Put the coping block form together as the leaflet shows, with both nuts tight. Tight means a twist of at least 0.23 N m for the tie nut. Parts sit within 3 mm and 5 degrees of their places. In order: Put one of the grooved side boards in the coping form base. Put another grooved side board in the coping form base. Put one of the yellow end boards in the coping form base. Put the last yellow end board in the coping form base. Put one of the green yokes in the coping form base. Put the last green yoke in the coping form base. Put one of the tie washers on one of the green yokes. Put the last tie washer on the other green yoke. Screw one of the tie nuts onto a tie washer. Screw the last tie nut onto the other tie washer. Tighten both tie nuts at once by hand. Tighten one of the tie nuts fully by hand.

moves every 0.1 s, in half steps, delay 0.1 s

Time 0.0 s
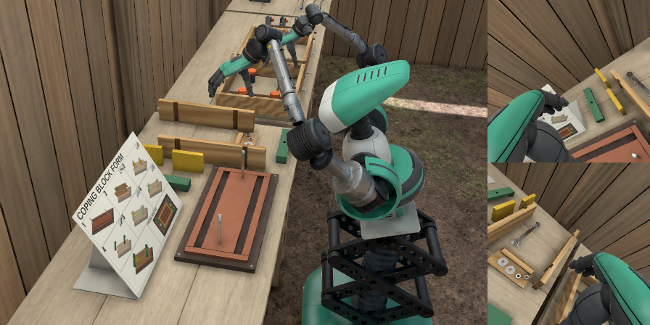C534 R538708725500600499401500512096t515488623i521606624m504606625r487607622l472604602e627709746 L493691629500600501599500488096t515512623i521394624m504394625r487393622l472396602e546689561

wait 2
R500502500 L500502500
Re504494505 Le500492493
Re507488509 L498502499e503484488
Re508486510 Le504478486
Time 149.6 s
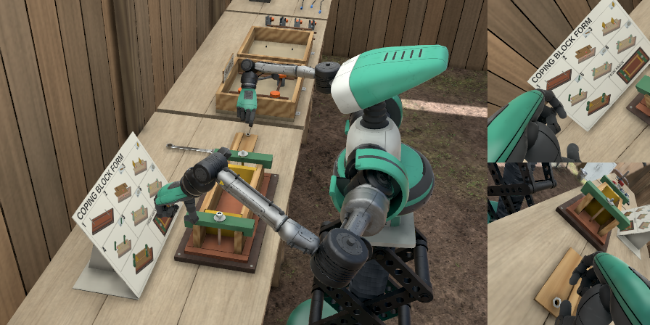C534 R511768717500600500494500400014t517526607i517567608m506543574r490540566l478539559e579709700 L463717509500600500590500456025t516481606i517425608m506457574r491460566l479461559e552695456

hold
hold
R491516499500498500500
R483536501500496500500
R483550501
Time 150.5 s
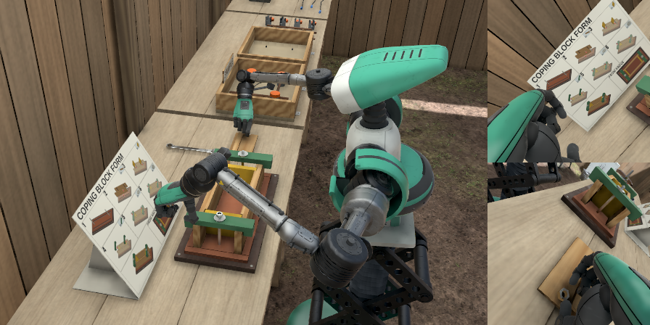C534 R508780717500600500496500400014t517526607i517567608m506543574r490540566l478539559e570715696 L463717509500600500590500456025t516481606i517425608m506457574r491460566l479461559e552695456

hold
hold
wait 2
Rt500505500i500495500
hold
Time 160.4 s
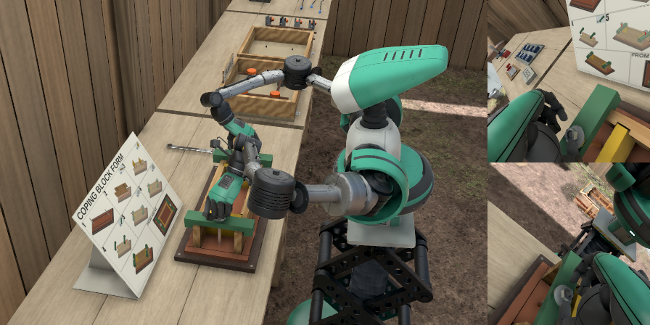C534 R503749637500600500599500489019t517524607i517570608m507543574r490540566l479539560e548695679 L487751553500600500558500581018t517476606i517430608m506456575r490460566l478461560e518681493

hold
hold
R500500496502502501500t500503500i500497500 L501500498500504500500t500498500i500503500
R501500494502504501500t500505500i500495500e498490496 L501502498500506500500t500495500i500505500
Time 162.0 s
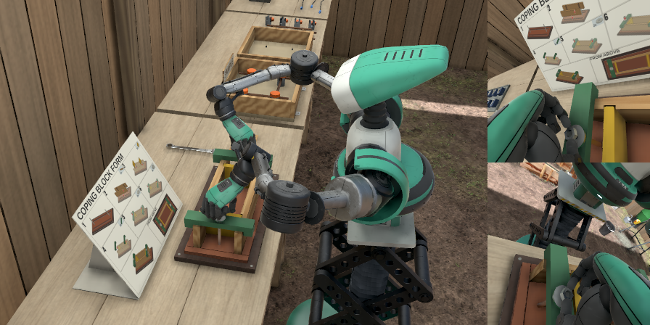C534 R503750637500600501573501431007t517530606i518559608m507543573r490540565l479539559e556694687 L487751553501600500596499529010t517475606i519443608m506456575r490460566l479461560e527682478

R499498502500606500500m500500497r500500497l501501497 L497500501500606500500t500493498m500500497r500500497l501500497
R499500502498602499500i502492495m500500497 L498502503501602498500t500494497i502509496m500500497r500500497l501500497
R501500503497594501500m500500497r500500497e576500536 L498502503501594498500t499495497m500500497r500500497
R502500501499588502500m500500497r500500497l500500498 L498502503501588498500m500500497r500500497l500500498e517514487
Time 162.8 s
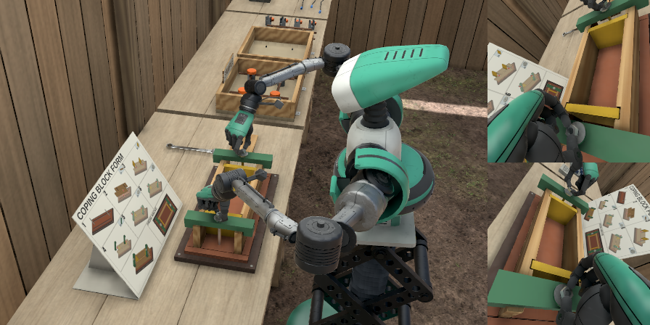C534 R502750638500600500442500418005t518532607i519560608m507544566r490540558l479540553e585693702 L486751554499600499542499409005t519470607i519442609m506456567r490460559l479461553e541692462

R505500499502586501500m500501498r500501499l500501499 L502500504501588498500m500500497
R505500499502588501500 L502500504501590498500
R505500499500594500500 L503500502501594498500m500499498r499499499l500499499e440498557
R505500499501598498500t499504497m500501499r499501499l500501499 L503500502501598498500
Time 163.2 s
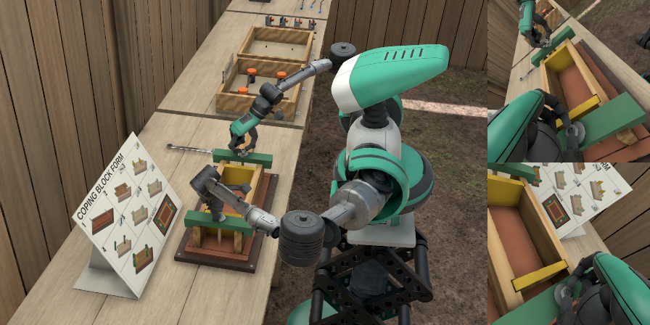C534 R502750639500600500405500470005t518532606i519560608m507544563r490541557l478541552e589692703 L486751554499600500479499402005t519469607i519442609m506456564r491459557l479460552e532693469

R505500499503602499500 L503498502499604497500e439498575
R505500499503606499500 L504498500499608497500t497496497i501510494r500498499l500499499
R505500499503610499500 L504498500498610499500e451492582
R504500498503610499500 L503498499498610499500
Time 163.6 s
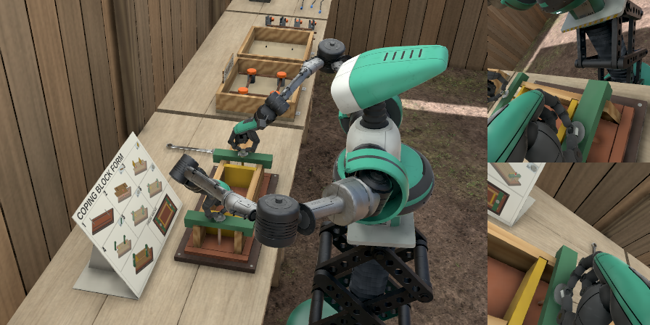C534 R503750639500600499410501544006t518533606i519560608m507545562r490542556l478542551e575687698 L487751555499600501417500444005t519469607i519442609m506455563r490458556l478459551e520693484

R504500498503610499500e403484432 L503498499498610499500e465494574
R504500498504602498500e425472434 L501498498497602498500
R503500499504564498500 L501498498497564498500
R502500501503524499500 L500498500498524499500
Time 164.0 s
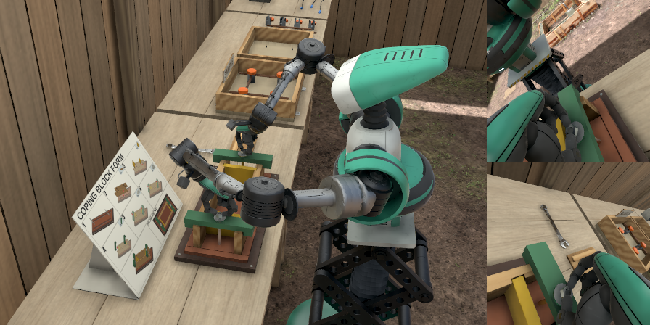C534 R504750638500600499468501595005t518533606i519560608m507545562r490542556l478542551e557682684 L488751554500600501402499520005t518468607i519441610m506455563r490457556l478458551e513692498

R502500501
hold
Rt500502499i501492496r500501500 Lt499498498i501509495
R500500500500492500500t500501500i500497499r500501500 L496500500498494499500t500499499i500503498
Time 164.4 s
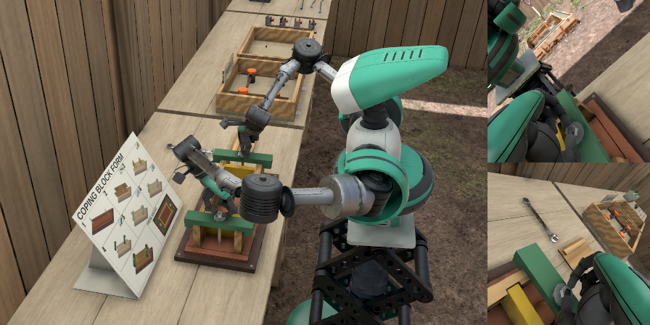C534 R504750638500600500479500598005t518533606i519560608m507545562r490542556l478542551e554681682 L488752554500600501405500530005t517468607i519441610m506455563r490457556l478458551e513692500

R498500499500480500500t500499500i500501500r500499500 L494500499498482499500t500501500i500499500
R498500499500448500500t500498500r500499500e529494525 L494500499499446502500t500502500e508500475
R496500500500412500500t499497500i500503500 L494502499499412502500t500503501i500499500
R498500499500396500500t500497500i500503500e582508561 L496500500500396500500t500503500i500499499e527506439
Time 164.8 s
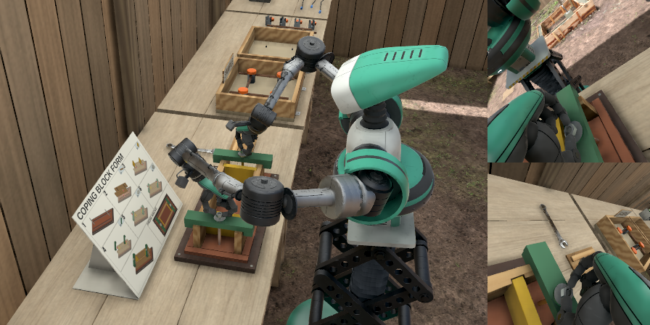C534 R504750638500600500453500588007t518531606i519562609m507545562r490542556l478542551e558681685 L487752554499600500400499504008t517469606i518438610m506455563r490457556l478458551e513692497

R500500500500394500500t499494501i499507499m500499502r500500501l500499501 L497500501501392498500t500506500i500495499m500500502r500501501l500501501
R500498500499392502500t500496500i499507499m500499505r500498503 L497498501500390500500i499492498m500501506r500501502l501503503e548500419
R497498501497392501500t499497500i499504499m500499506r500499506l501498505 L497500501500390500500t500503500i499492498r500502506l500501504
R497498501499398502500m500500506r500499504l501499503 L498498499503396499500t500499500i499497499m500500506r500501504l501502504
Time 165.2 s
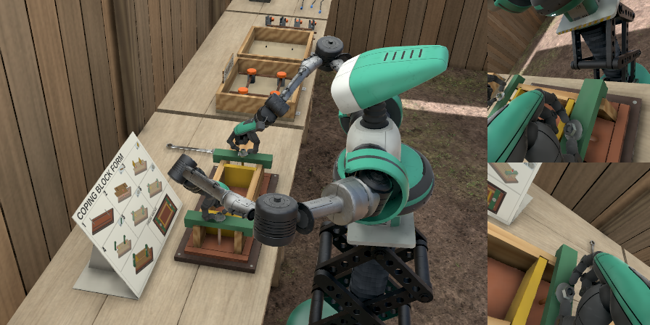C534 R503750638501600500404501528016t518526606i518569608m507544566r490541558l478541552e576685697 L486752554499600499427499432016t517475606i518432608m506456567r490458557l478460552e521693483

R497500501499404502500i499499500m500500506r500500503l501499506 L499498497503402499500t500499500i500501500m500500506r500503504l501501505e559498433
R497498501497410501500i500499500m500500505r500500502 L499498497500406500500r500501505l501501504
R497498501497414501500m500499504r500500502l500499504 L500500500500410500500l500500503
R497498501497414501500r500500502l500500502 L500502500502414501500
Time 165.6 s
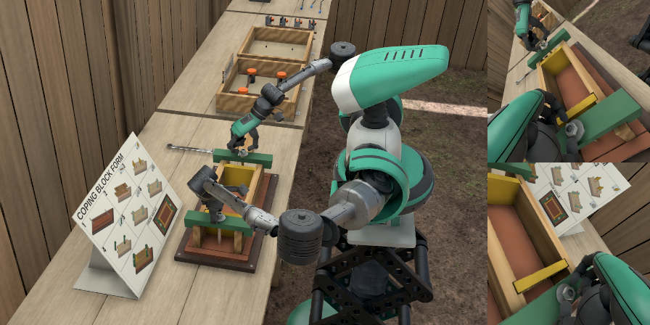C534 R503750638501600501409501459016t517525606i517568608m507544573r490540562l479539558e589692702 L486751553500600499490499401016t517475606i517431608m506456573r490460563l479461558e533693469

R496498500499414502500r500500502 L499500497502414501500m500500501r500500502l500500501
R496500500499414502500r500500502e466518494 L499500497500414500500r500500501e525502485
R498500499500414500500r500500502 L499500497500414500500
R499500497498414499500 L499500497501412503500
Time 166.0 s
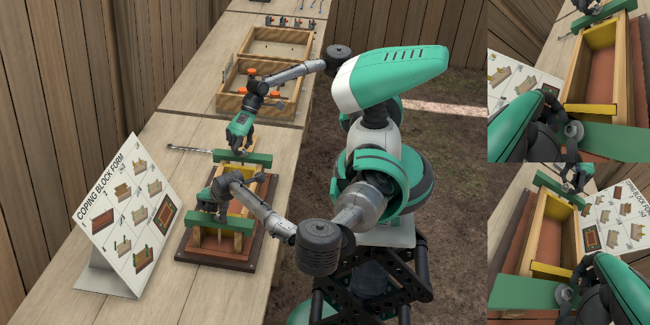C534 R503750638500600501451501413016t517525606i517568608m507543574r490540565l478539559e585695702 L486752553500600500551499414015t517474606i517432608m506456574r490460566l479461559e541693462

R499498497498414499500 L499498497501410503500
R499502497500408500500 L501498498499408502500
R499502497500404500500e420502462 L501498498499402502500
R501502498500400500500 L501500498499398502500
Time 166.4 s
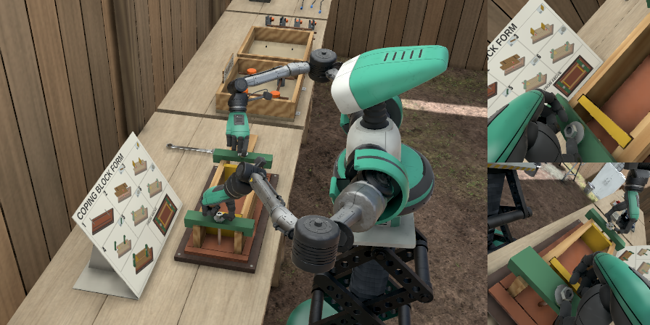C534 R503750637500600500515500401016t517525606i517568608m507543574r490540566l478539560e572697698 L487751553500600500593500463015t517474606i517432608m506456574r490460566l479461559e540692463

R501500498500396500500e420498447 L501500498499394502500
R501500498500392500500e426486441 L503498499499392502500
R503500499502392501500 L504498500499392502500
R503500499502392501500e447486445 L503498502498392499500e440488597
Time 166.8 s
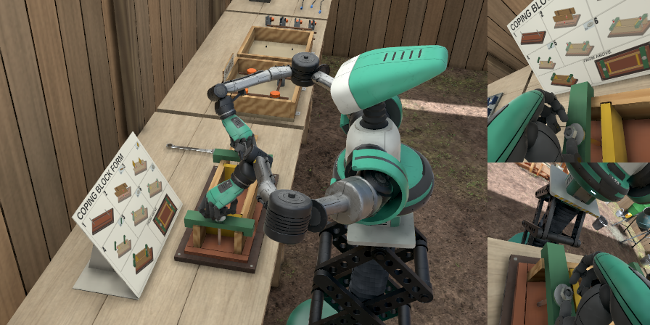C534 R503750637500600499586500449016t517525606i517568608m507543574r490540566l478539560e552695684 L487751553499600501588500548015t517474606i517432608m506456574r490460566l479461559e523685482

R503500499502400501500e459480452 L505500503498400499500e457470591
R502498501503438499500 L503498502498436499500
R502500501503478499500 Le494482525
R500500500502496501500 L503500499498496499500
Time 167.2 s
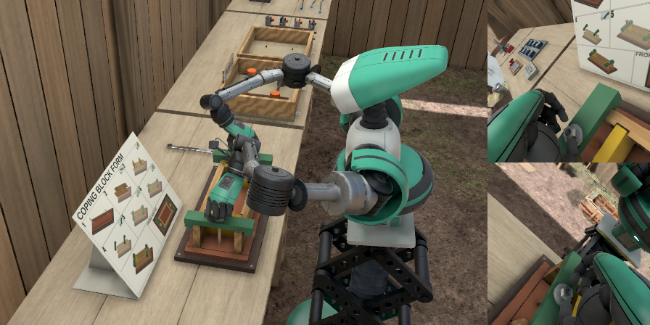C534 R503750637501600499600499494016t517525606i517568608m507543574r490540566l478539560e547693678 L487752553500600500556500583015t517474606i517432608m506456574r490460566l479461559e518681493

hold
hold
R503500499502506501500t500503500i500497500 L500500500501476498500t500497500i500503500e495494520
R504500500502510501500t500505500i500495500 L501498498500456500500t500495500i500505500e493484531
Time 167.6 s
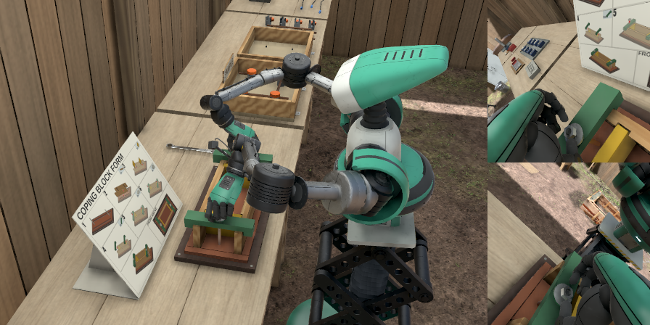C534 R503750637500600500600500494016t517525606i517568608m507543574r490540566l478539560e547693677 L488752553500600500553500585015t517474606i517432608m506456574r490460566l479461559e518680495

R503500502500510500500 Li500505500
R502500501500510500500i500495500 L502498501500496500500i500505500
R501500498500514500500t500497500i500495500 L501500498501512498500t500503500i501505500
R501498498500522500500i500495500 L499500497500524500500i501505500
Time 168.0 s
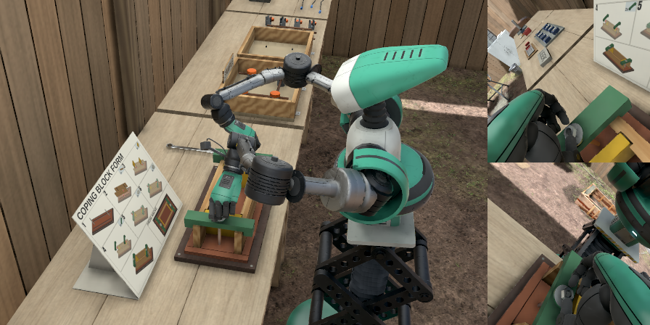C534 R504750637500600501599500486009t517529606i518563608m507543574r490540566l478539560e547693678 L488752553500600500540500592008t517470607i518437608m506456574r490460566l479461559e517678498

R500500500500536500500i500495500e514500515 L498500499500538500500i501505500
R498500499499554502500i500495500 L498500499500552500500i500505500
R497498501499578502500i500495500e536502538 L498500499500574500500i500505500
R497498501500598500500t500502500i500498499 L496500500501594498500t500498499i500502498
